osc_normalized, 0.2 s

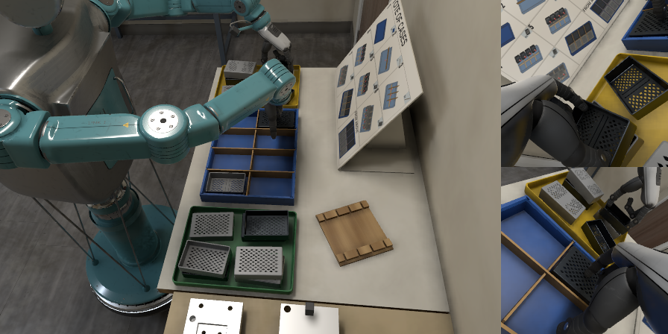R 561 78 54, 0 -16 -99, 0 99 -16, 52, tips 15 2 125, 15 94 126, 6 44 74. L 554 341 52, 0 0 -100, -94 34 1, 42, tips 17 -4 124, 19 -88 126, 5 -35 75. Base. Camera 647 -716 826, -13 63 -76, 99 11 -8

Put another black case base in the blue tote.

[-0.003, -0.010, 0.080, 0.000, 0.000, 0.000, -0.10, 0.000, 0.000, 0.000, 0.000, 0.000, 0.000, 0.000, 0.000, 0.000, -0.006, -0.016, 0.089, 0.000, 0.000, 0.000, -0.06, 0.000, 0.000, 0.000, 0.000, 0.000, 0.000, 0.000, 0.000, 0.000, 0.000, 0.000, 0.000]
